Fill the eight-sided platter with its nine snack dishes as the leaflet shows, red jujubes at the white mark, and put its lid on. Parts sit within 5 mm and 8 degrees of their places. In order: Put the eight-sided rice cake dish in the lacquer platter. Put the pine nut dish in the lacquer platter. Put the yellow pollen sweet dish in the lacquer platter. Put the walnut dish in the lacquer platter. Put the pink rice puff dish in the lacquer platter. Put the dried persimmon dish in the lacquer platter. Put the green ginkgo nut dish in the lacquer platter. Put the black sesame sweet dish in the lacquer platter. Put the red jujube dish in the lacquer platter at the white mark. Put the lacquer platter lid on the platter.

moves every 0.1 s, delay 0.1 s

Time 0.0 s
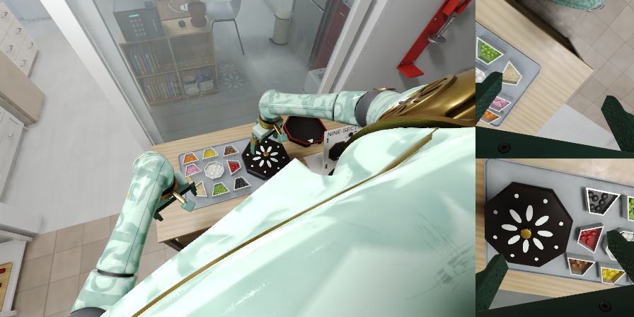C558 R527672373500600500424501436110e575584331 L454658305501600500424501435110e441607234

hold
Le495499501
Le487497502
Le483495503
L499501499
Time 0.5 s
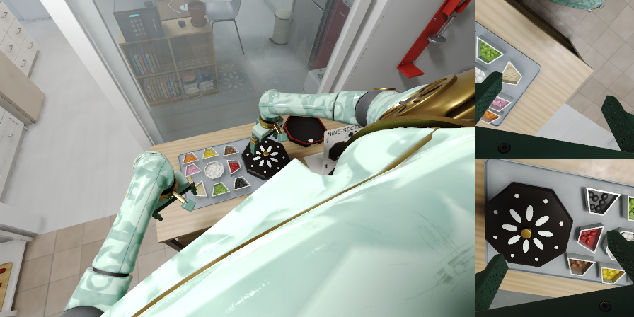C558 R527672373500600500424501436110e575584331 L454657305500600500424501436110e439606234

hold
R500501499
L501500500
hold
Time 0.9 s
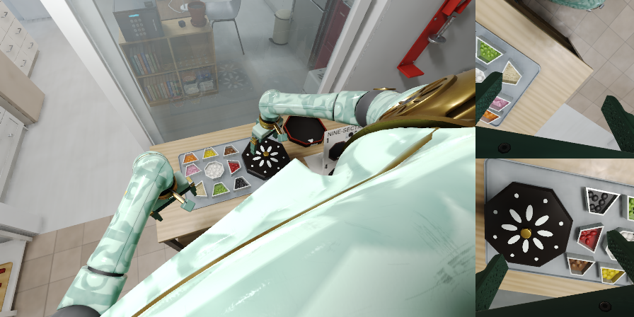C558 R527672373500600500424501436110e575584331 L454657305501600500424501436110e436605234

hold
B500500494
B500500480
B500500462
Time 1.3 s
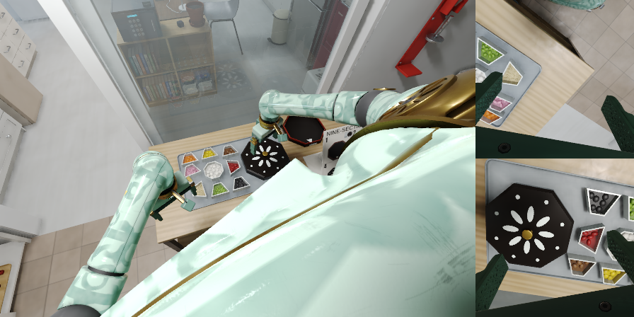C558 R527672373501600500424501436110e575584331 L454657305501600500424501436110e437605234

B500500449
B500500445
B500500448
B500500459
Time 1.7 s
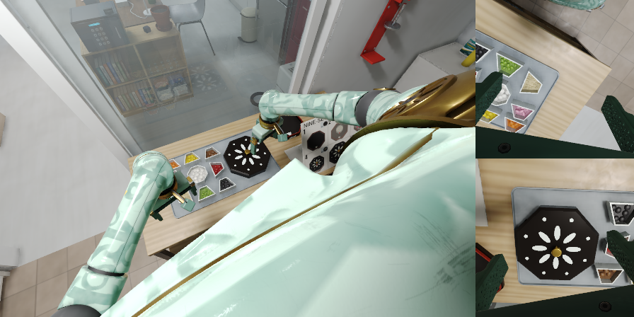C558 R527672373500600500424500436110e573584332 L454657305501600500424500436110e436605233

B500500477
hold
hold
L499501499
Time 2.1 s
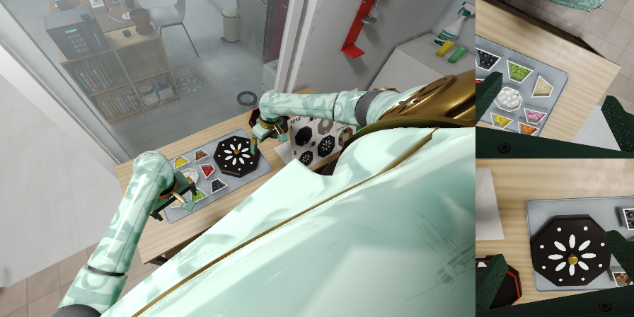C558 R527672373500600500424500436110e575584331 L454657305501600500424500436110e436605235

L497500496
L492500492
L484501486
L476501479
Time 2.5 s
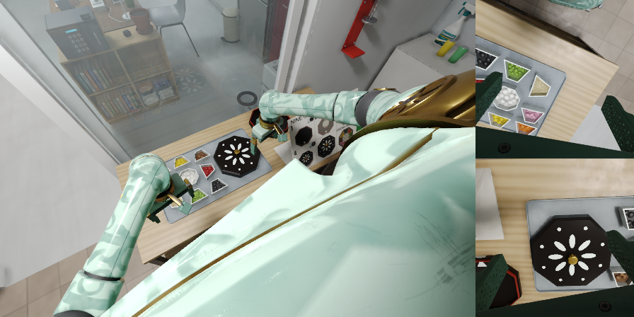C558 R527672373500600500424500436110e575584331 L452657303501600500424501436110e435606233

L467501471
L460502464
L454507459
L450513457
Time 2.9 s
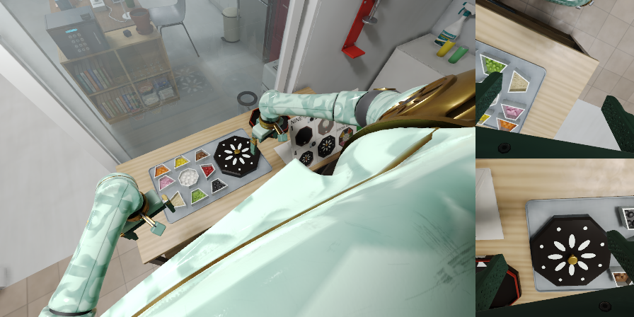C558 R527672373500600500424500436110e575584331 L437658290501600501423501436110e427609220

L448521455
L449527455
L449533455
L449537455
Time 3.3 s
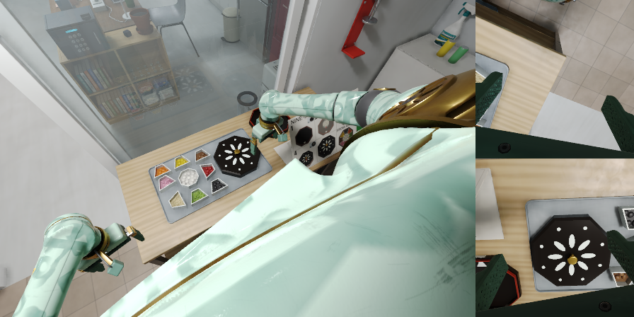C558 R527672373500600500424500436110e575584331 L415667271501600500423501436110e415608200

L449541455
L449543456
L450543457
L453542459
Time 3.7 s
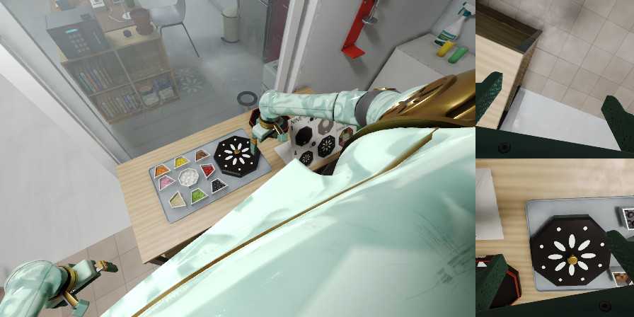C558 R527672373500600500424501436110e575584331 L392685252501600500423501436110e409604187

L459540465
L468537472
L478532480
L485527487
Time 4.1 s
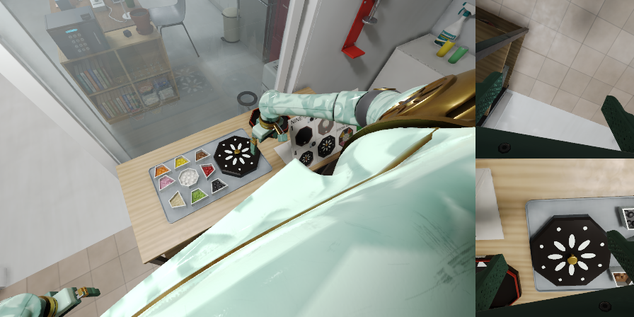C558 R527672373500600500424501436110e576584331 L376702237501600500423501436110e408603189

L493520495
L499513499
L501506501
hold
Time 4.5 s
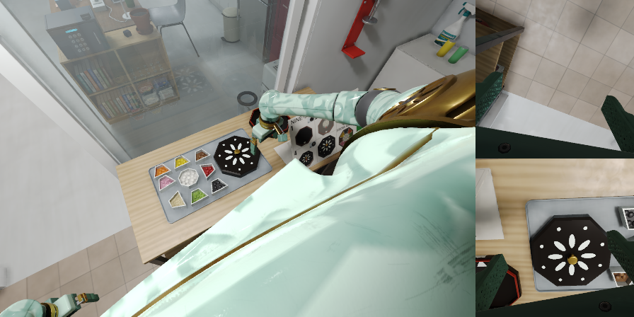C558 R527672373500600500424501436110e575584331 L373709235501600500423501436110e409604197

hold
hold
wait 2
R501501499 L501501501
hold
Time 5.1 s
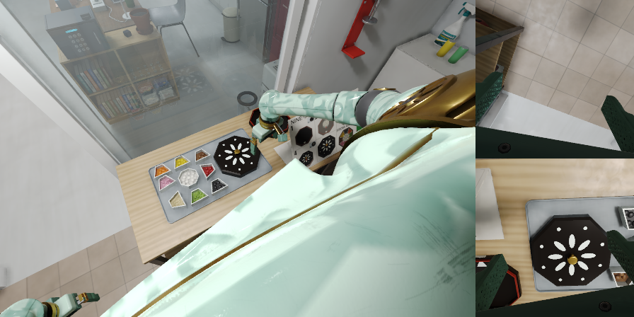C558 R527672373500600500424501436110e575584331 L373710235500600500423500436110e409604198

L500501500
hold
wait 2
R499501502501500500500
R498503504503499500500
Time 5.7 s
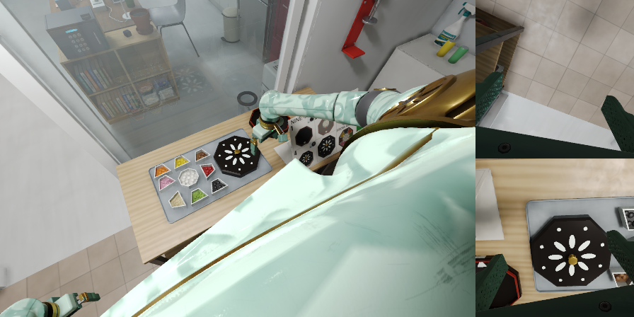C558 R527672373501600500424501436110e576584331 L373710235501600500423500436110e409604198

R496504506505498500500
R493505509506498501500
R491506512508497501500
R488506514511496501500
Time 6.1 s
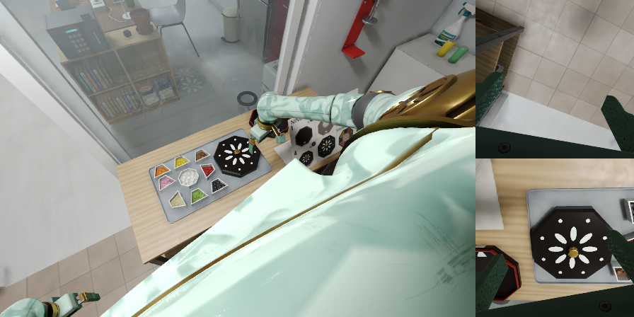C558 R525674376500600508425505434110e574585331 L373710235501600500423500436110e409604198

R484506516513495502500e492504500
R481505518514493503500e491504501
R476504519516491503500e489506500
R471503518517489504500e488508499
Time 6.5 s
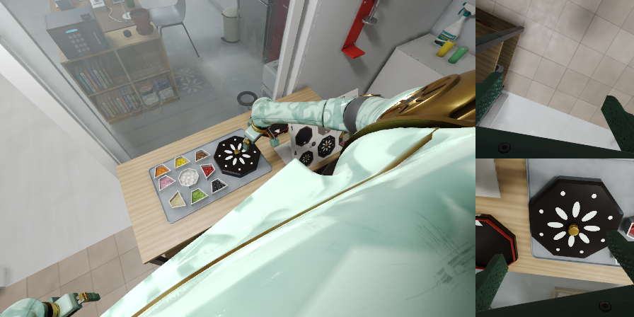C558 R517677383496596526431516429110e570587331 L373710235501600500423501436110e409604198

R465500517518487505500e487508498
R460498514518485506500e486508498
R453494511519482507500e484508498
R448492506519479507500e483508498
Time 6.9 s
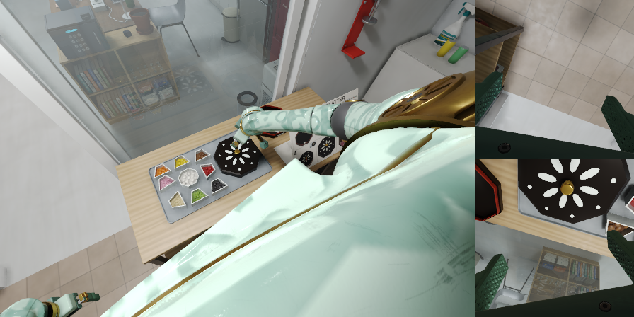C558 R502676390481586548445531423110e564591330 L373710235500600500423500436110e409604198

R443491498518476507500e482508497
R439489490518473508500e481508497
R436488480517470507500e481508496
R435489469515468506500e479508496
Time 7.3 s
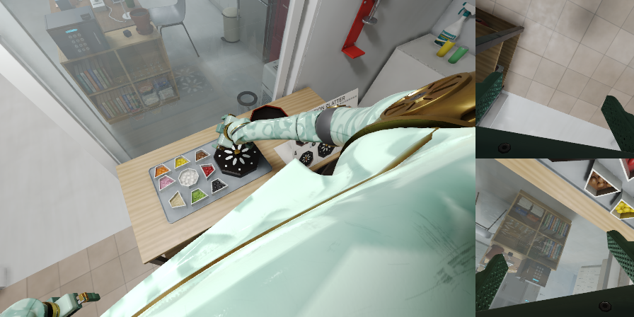C558 R477672389453568556471549417110e556594329 L373710235501600500423500436110e409604198

R436492459514466505500e478507496
R440495450513464504500e478506496
R446498441511462502500e478505496
R454503435510461499500
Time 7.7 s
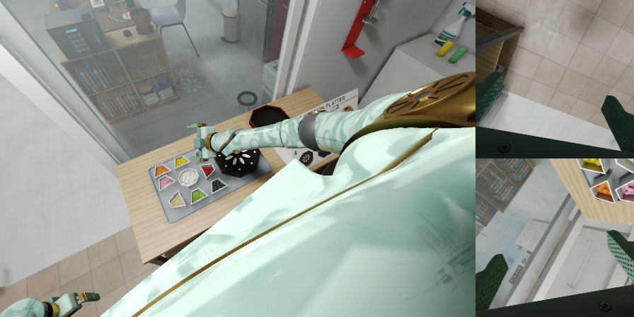C558 R450669371425555537510564424110e547597328 L373710235501600500423501436110e409604198

R464508432510461497500e477503495
R474513431510461494500e478503494
R485517434509462491500e478502495
R495521440509464488500e478501495
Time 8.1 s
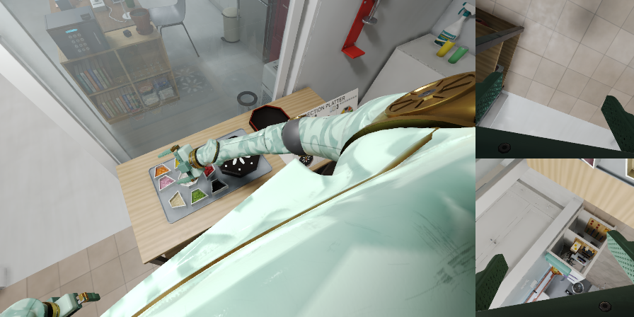C558 R435673342418558499551572453110e537598326 L373710235501600500423501436110e409604198

R503524447510465487500e478500495
R511526456511467485500e479499495
R516525465512470484500e480498495
R519523476512473483500e481497495
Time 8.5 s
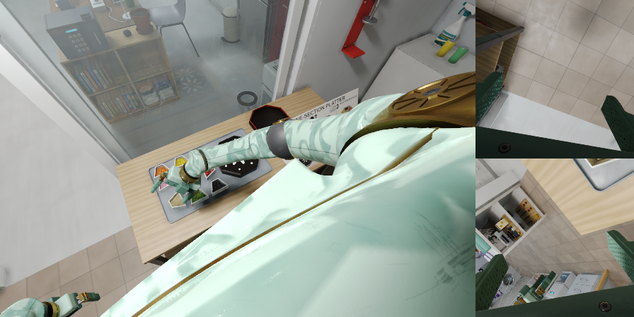C558 R437683321439575473578562496110e528598323 L373710235501600500423501436110e409604198

R521522485513476483500e481497495
R522519494514479484500e483497495
R521515501514482485500e484497495
R518512505513484485500e485497495
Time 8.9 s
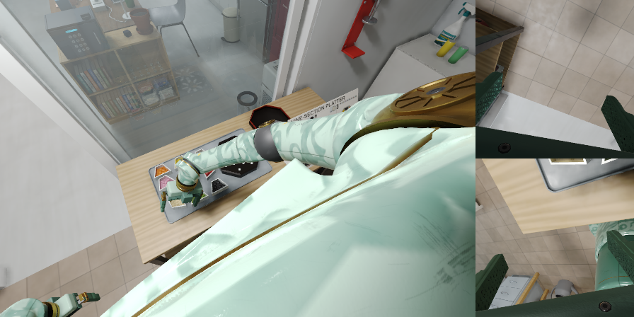C558 R446692316469591474585539535110e520598321 L373710235501600500423500436110e409604198

R516509509513487487500e486498496
R513506511513489488500e489498496
R511503512511491490500e490498496
R508502511510493492500e491498497
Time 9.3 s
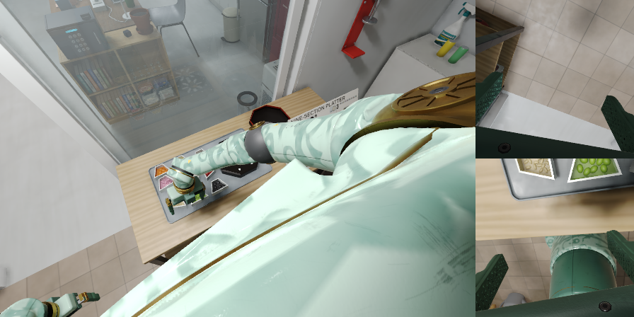C558 R452695320490599488582515556110e515596319 L373710235501600500423501436110e409604198

R506500510509494494500e493498497
R504500507506496495500
R503500505504498497500
R502500503502499498500
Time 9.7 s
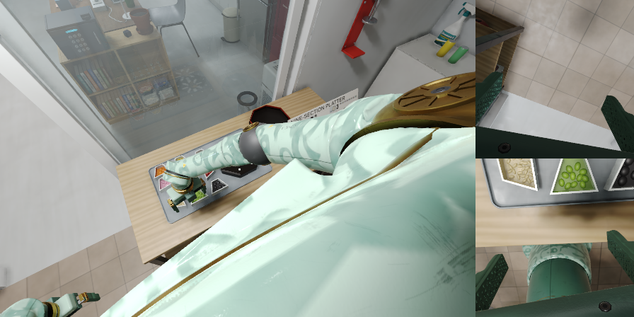C558 R454695324499600499578502562110e512596318 L373710235501600500423500436110e409604198

R501500501501499499500
hold
hold
hold
B499497504
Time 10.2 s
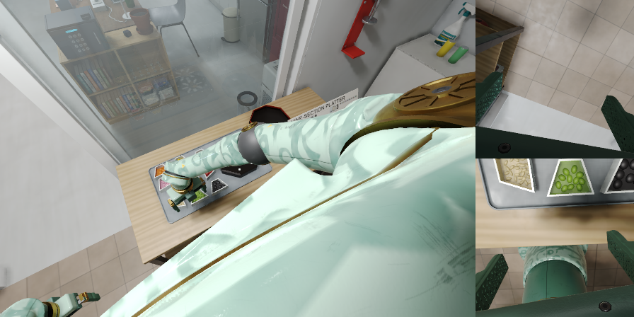C558 R455695324500600500577500563110e511595318 L373710235501600500423501436110e409604198

B496491514
B493484526
B491477538
B489471548
